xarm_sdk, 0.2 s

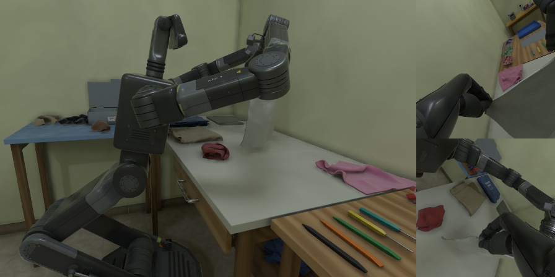R 453 24 1107, 20 8 -98, -40 92 0, 0, tips 16 40 126, 22 54 126, 6 52 127, -11 44 120, -27 49 109. L 623 154 1108, 19 -25 -95, -57 76 -32, 0, tips 14 -46 123, 22 -49 125, 4 -47 124, -13 -47 122, -28 -49 110. Base. Camera 105 -900 1139, 17 95 -26, 99 -17 4
right.set_servo_cartesian([452.9, 23.6, 1106.6, -179.8, 12.4, -156.3])
right.set_gripper_position(0)
right.move_thumb(15.9, 39.6, 125.8)
right.move_index(22.1, 54.1, 126.5)
right.move_middle(6.3, 51.6, 127.1)
right.move_ring(-11.3, 43.5, 119.9)
right.move_little(-27.3, 48.9, 109.2)
left.set_servo_cartesian([623.2, 154.2, 1107.7, -161.5, -0.1, -142.9])
left.set_gripper_position(0)
left.move_thumb(14.1, -45.7, 122.6)
left.move_index(21.6, -49.5, 125.4)
left.move_middle(4.1, -46.6, 124.0)
left.move_ring(-12.6, -46.8, 121.8)
left.move_little(-27.6, -48.6, 109.7)
base.move(0.0, 0.0, 0.0)

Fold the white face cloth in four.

right.set_servo_cartesian([446.2, 27.5, 1106.9, -180.0, 10.0, -158.3])
right.move_thumb(19.5, 77.4, 107.1)
right.move_index(19.2, 33.6, 117.0)
right.move_middle(4.6, 38.2, 119.7)
right.move_ring(-11.1, 42.9, 119.5)
right.move_little(-27.2, 48.8, 109.2)
left.set_servo_cartesian([628.6, 142.7, 1107.5, -161.0, -0.4, -147.9])
left.move_thumb(19.4, -72.5, 107.9)
left.move_index(18.9, -30.8, 116.7)
left.move_middle(4.8, -40.5, 120.2)
left.move_ring(-12.6, -46.7, 121.8)
left.move_little(-27.5, -48.6, 109.7)
base.move(-0.2, 0.1, 0.0)
